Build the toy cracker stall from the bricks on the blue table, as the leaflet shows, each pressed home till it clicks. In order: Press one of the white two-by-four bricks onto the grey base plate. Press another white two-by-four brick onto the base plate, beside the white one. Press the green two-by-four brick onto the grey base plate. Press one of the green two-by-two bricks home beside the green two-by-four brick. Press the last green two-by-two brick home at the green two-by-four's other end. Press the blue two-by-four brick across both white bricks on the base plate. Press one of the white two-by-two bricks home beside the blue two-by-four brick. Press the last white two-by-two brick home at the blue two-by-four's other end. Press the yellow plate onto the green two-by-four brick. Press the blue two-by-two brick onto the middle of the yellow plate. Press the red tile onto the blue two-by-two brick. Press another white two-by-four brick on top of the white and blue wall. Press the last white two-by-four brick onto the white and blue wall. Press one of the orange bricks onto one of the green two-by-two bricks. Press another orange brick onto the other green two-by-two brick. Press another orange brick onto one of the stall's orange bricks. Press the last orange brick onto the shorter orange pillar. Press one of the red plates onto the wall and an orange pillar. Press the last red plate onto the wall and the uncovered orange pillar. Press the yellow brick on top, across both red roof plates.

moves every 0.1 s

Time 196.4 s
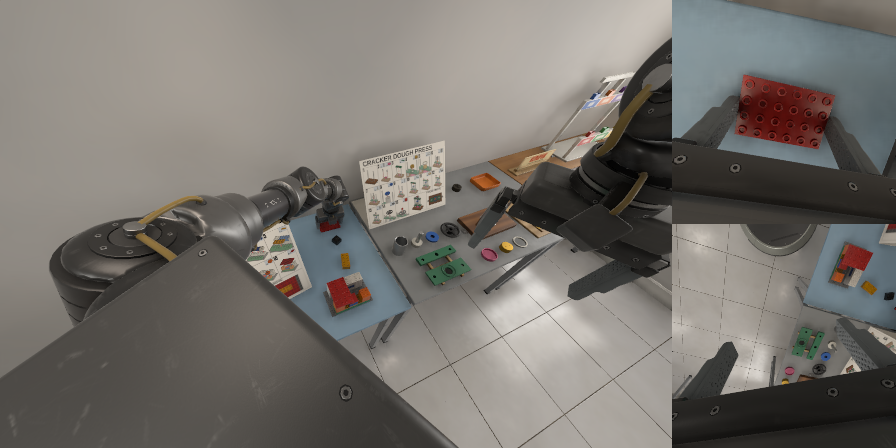C550 R561566288500600500421500562110e579466230 L490699418492597523595500533095e476594356

L501483496
L504476490500505500500
L506476481500512500500e466467520
L508478474500517500500e466473516
L511483469499519500500
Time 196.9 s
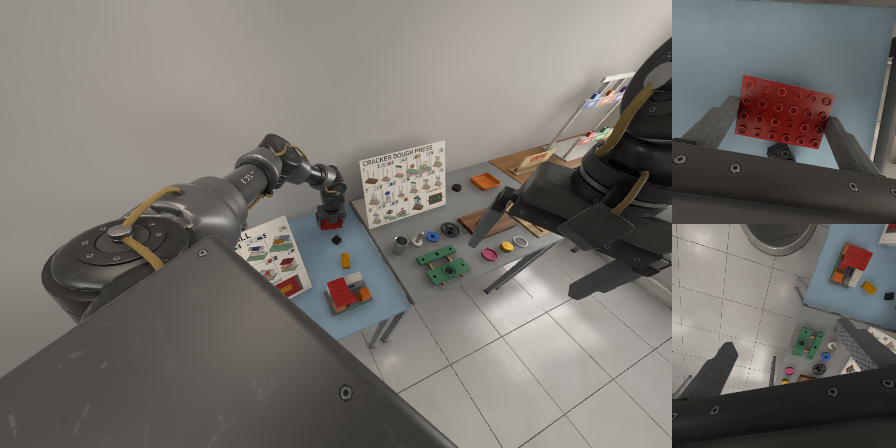C550 R561565288500600500421500562110e579466230 L493689411495597525598500518095e462578365

L512488466499519500500
L512492464500519500500
L512494464500519500500
L512495463499519500500
L511495464499519500500e491497501
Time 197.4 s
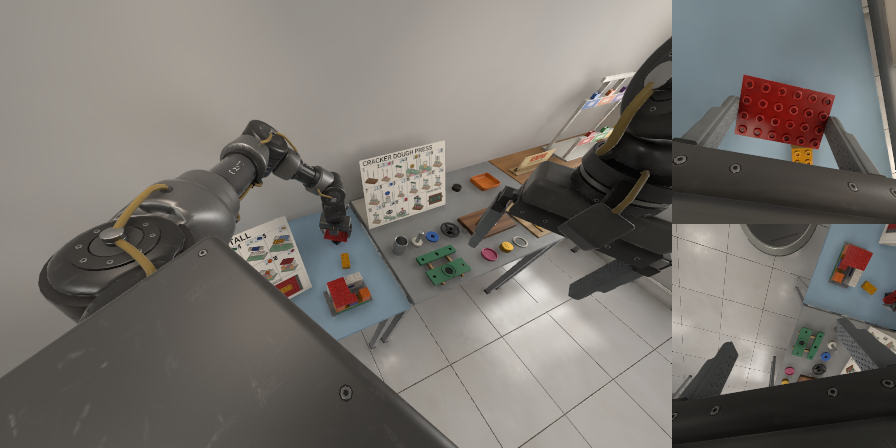C550 R561565288500600500421500562110e579466230 L500684390505597524598500480095e455571368

L511495463499519500500e490501500
L512495463500519500500
L513494464500519500500
L513494463500520500500
L512494463500519500500
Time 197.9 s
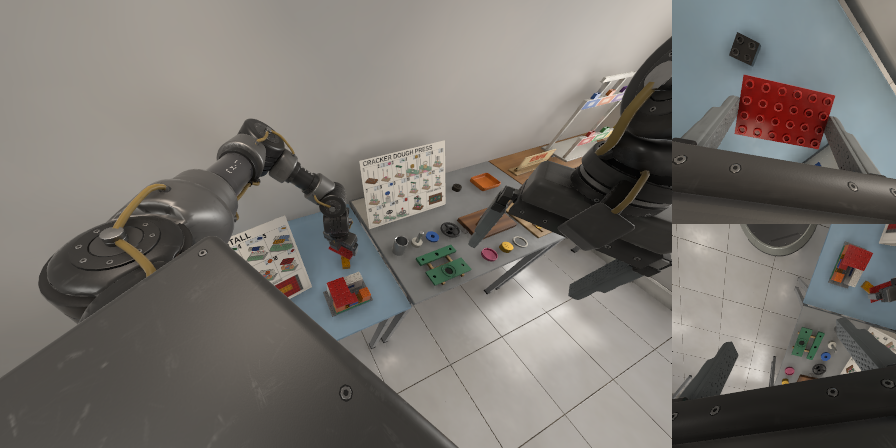C550 R561565288500600500421500562110e579466230 L506681373512597522586501450095e453571368

L511495463499519500500
L512495464499519500500
L512495464500519500500
L512495463500519500500e505506499
L511495462500520500500
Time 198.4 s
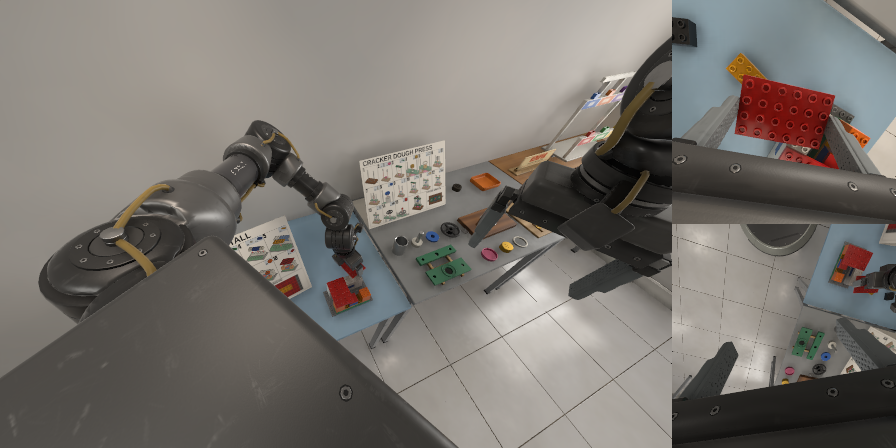C550 R561565288500600500421500562110e579466230 L512678353518597516564501423095e457571367

L511496463499519500500
L511498466499517500500
L509501471500515500500
L507504478500510500500
L504507485
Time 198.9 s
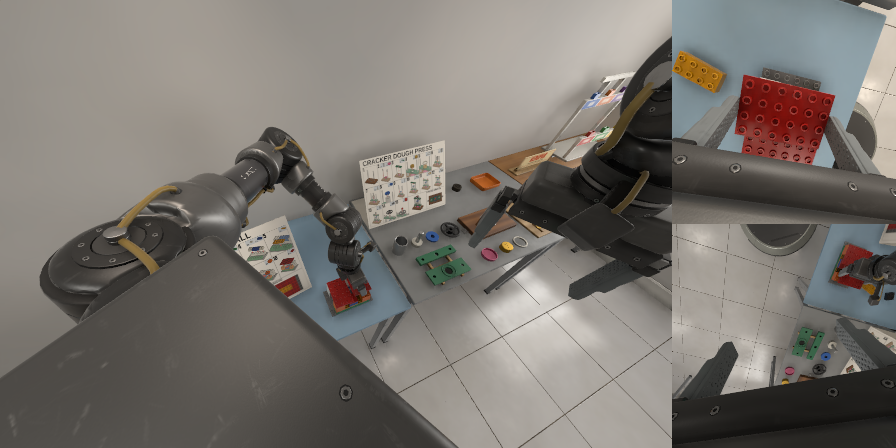C550 R561565288500600500421500562110e579466230 L517678337522597510539500408095e463574366

L502505492500501500500
hold
hold
hold
L500504500
L500508500500501500500
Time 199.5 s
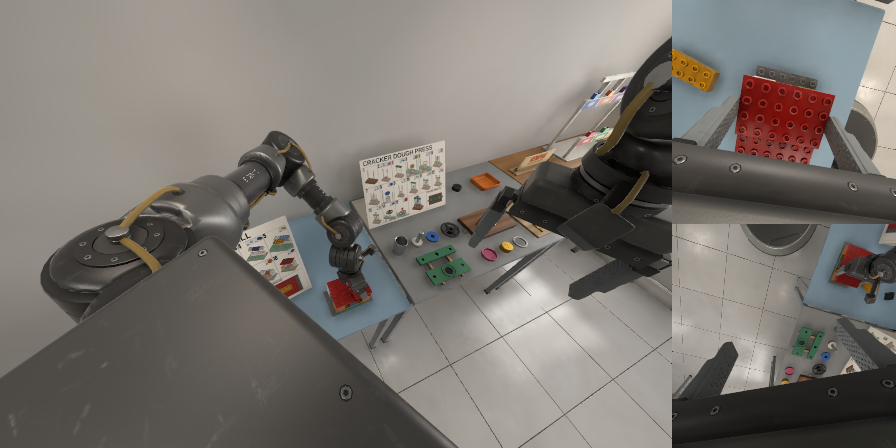C550 R561565288500600500421500562110e579466230 L518680335522597510538501408095e465576365

L499508499
L499505499
L499503500
L500503500
L500506500
